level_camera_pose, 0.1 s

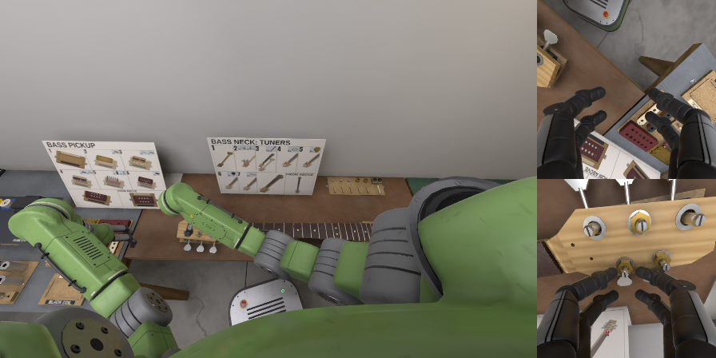R -240 725 297, 3 98 21, -99 0 15, 22, tips 18 -19 145, 18 20 146, -18 20 147, -18 -19 147. L -491 659 156, 0 100 0, -78 0 -63, 55, tips 19 36 147, 18 -36 147, -18 -36 147, -18 35 147. Base. Head -16 57. Camera 793, 0 84 54, 100 0 0
R440681324503598521401500515022t500500500i500500500m500500500r500500500 L377665289500600500422500437055t500500500i500500500m500500500r500500500 B500500500 E500500

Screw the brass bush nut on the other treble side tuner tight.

R440680323503598521401500515023t500499502m500500499
